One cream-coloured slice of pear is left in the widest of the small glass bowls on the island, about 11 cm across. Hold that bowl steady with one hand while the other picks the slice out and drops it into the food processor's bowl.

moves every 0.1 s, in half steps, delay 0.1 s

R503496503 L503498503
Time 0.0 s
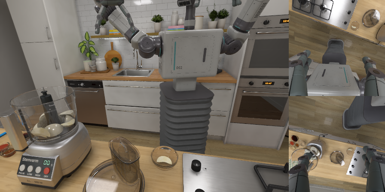C521 R472491417500600500600500506126t500425646i512574647m488574647e444458504 L569473407500600500400500493126t500575645i512426647m488426647e648440453

R503502503 L503504503e503516480
R502516501e503516499 L502516501e512548449
R503534499e503532499 L503534499e515576431
R503546499e503544499 L505546498e514590428
R504550500e501548498 L504550500e508588437
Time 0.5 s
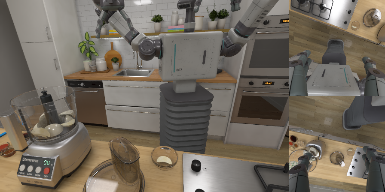C521 R472498417500600500600500507126t500425646i512574647m488574647e445463504 L569480406500600500400500493126t500575645i512426647m488426647e651453440

R504542501e503546499 L502544501e501576451
R502538505500500500500e503546499 L502540505e498570459
R502534507e503546497 L502536507e496570460
R502536505e503546497 L502536507e494572459
R502536505e503548497 L502536505e492572459
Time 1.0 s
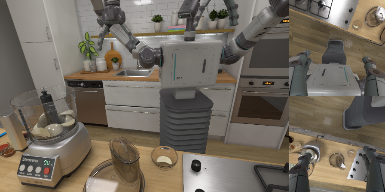C521 R472509417500600500600500507126t500425646i512574647m488574647e445473504 L569491406500600500400500493126t500575645i512426647m488426647e652469431

R502524505e506544500 L502526505e489558472
Re506526502 Le492528488
R502498507 L503498510
L503492510
hold
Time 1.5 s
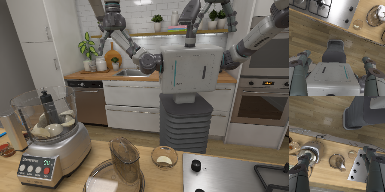C521 R472513417500600500600500507126t500425646i512574647m488574647e446482504 L569495407500600500400500493126t500575645i512426647m488426647e650480425

R504500501
Rt500502500i500498500m500498500 L503502499
R507504494500498500500t500508500i500492500m500492500e493506489 L500510494497502501500e505498504
R512508492500496500500t500512500i500488500m500488500e484512481 L497522490494506504500e513494511
R518516485500490500500t500511500i500489500m500489500e474516467 L494536487491510507500e524492515
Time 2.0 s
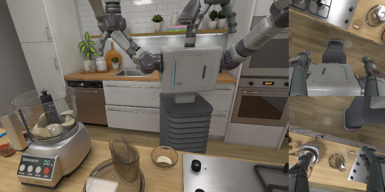C521 R472514416500600500600500508121t500430646i512568647m488568647e446482503 L568497406500600499400500495126t500575645i512426647m488426647e651480426

R525524477500484500500t500508499i500490499m500490499e475510459 L491548484488516510500e530498511
R533534468501478498500t500506500i500489500m500489500 L487560476483522513500
R538540461501474498500t500505500i500489500m500489500 L487568472479524516500
R542544456501472498500t500506500i500488500m500488500 L488570470479524518500
R544546455501470498500t500507500i500489500m500489500 L485572471479526518500
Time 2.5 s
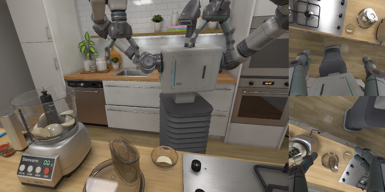C521 R479523408501600501597499525092t500442646i512551647m488551647e441484493 L564512399488598486401489513126t500575645i512426647m488426647e658482426

R542544456501470498500t500508500i500489500m500489500 L484572473479526518500
R539544459501472498500t500509500i500488500m500488500 L484570473477526515500
R541546458501470498500t500509500i500488500m500488500 L484572473477526517500
R544544456501470498500t500509500i500488500m500488500 L485570471479524518500
R544544455501470498500t500509500i500488500m500488500 L486572469479526518500
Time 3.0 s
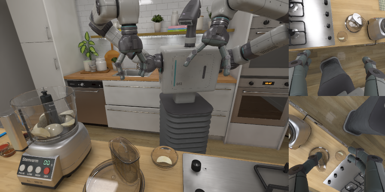C521 R491537394502600504585496553059t500456646i512533647m488533647e442480473 L559533390466590471411480541126t500575645i512426647m488426647e670497420

R542544456501472498500t500509500i500488500m500488500 L488570470477526515500
R541546458501470498500t500512500i500487500m500487500 L485574471477526515500
R539544457501470498500t500512500i500494500m500494500 L485572471479524516500
R539546459501470498500t500513500i500494500m500494500e517506430 L485572471479524518500
R539548459501472498500t500513500e508522426 L485570471479524518500
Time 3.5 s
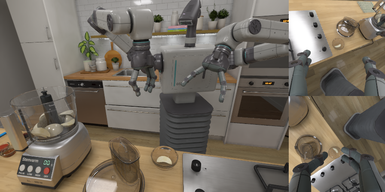C521 R502550382502600506567494574029t500472646i512519647m488519647e447479456 L554553381447577465426478564126t500575645i512426647m488426647e677513417

R538552461501470496500t500502499i500497499m500497499e510524427 L485572471479526518500
R533552461501470496500t500508497i500491497m500491497e513526430 L485572471477526515500
R533554463499470497500t500505500i500499500m500499500e513530430 L485574471477526515500
R531558462499472497500t500507498i500497499m500497499e516530433 L484574473479524518500
R528558465501472498500t500512496i500492497m500492497e521528437 L484572473479524518500
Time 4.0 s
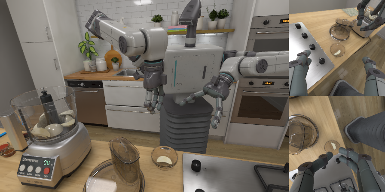C521 R511565371502600508545492589013t500483645i512513646m488513646e450486438 L548572373428561466447484583126t500575645i512426647m488426647e682532416

R524560468501470498500t500500501i500502501m500502501e514540439 L483576477479526516500t500498500i500502500m500502500
R521562472501470498500t500498502e512540445 L482574479479526516500t500495501i500504501m500504501
R515564476501472498500e516534451 L481576482477524517500t500499500i500501500m500501500
R511556481501476498500 L483570487479522516500t500495501i500504501m500504501
R507548486501482498500 L486564491482520515500t500489503i500509502m500509502
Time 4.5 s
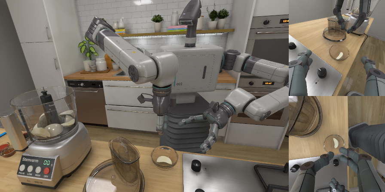C521 R515580364501599510522490597013t500484645i512514647m488514647e454493426 L544591367415545473467493594126t500572646i512429647m488429647e681552416

R505534493498486499500 L489548494486514510500t500499500i500501500m500501500
R501524496498492499500 L492534499489508507500t500504499i500497499m500497499
L496514500
R499502502 L499506504497502501500
Lt500501499
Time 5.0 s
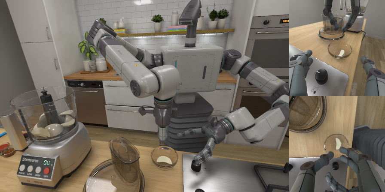C521 R516588361501599510514490599014t500484645i512515647m488515647e455497422 L541600366410537478476500597125t500572646i512429647m488429647e677574422

hold
hold
hold
R501496503 L500496504
R502494505 L502494505
hold
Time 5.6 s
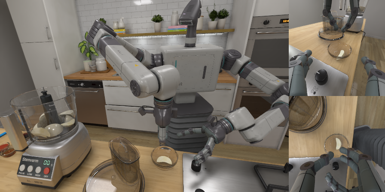C521 R516587362501599510514490599014t500484645i512515647m488515647e455497422 L541600366410537478476500597126t500572645i512429647m488429647e677574422

hold
hold
L493500502
R501502503 L484504503
R503506503 L473512503
R503510503 L461518501
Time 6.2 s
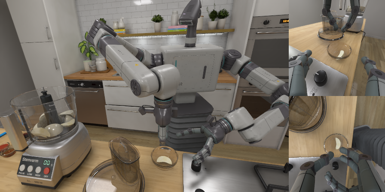C521 R516588362501600510514490599014t500484645i512515647m488515647e455497422 L540601366410537478477500597126t500572645i512429647m488429647e676575422

R504512506 L449526500
R504516506 L441530499t500497500i500502500m500502500
R504520506 L443528498t500498501i500501500m500501500
R505524508500502500500 L449522494t500494502i500504501m500504501
R505526508 L463516495t500498500i500503500m500503500
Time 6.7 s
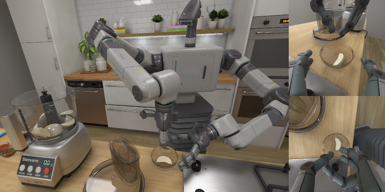C521 R517593362501599510514490599014t500484645i512515647m488515647e456498420 L525609365410537479477500597122t500570646i512430647m488430647e661580417

R506530507500502500500 L475510497t500498500i500502500m500502500
R506528507 L485506499t500501499i500500499m500500499
R506524507 L494502500t500496499i500504499m500504499
R506522507 Lt500490499i500510499m500510499
R502520505500502500500 Lt500493500i500501500m500501500
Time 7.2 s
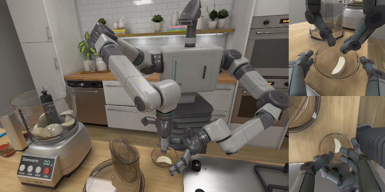C521 R518601364502599510515490598014t500484645i512515647m488515647e458500418 L519612364410537478477500597113t500565646i512435647m488435647e657581417

R501514503 Lt500497501i500502501m500502501
R501510503 Lt500495501i500505501m500505501
R503506503 Lt500493501i500509501m500509501
R503504503
Lt500493500i500507500m500505500
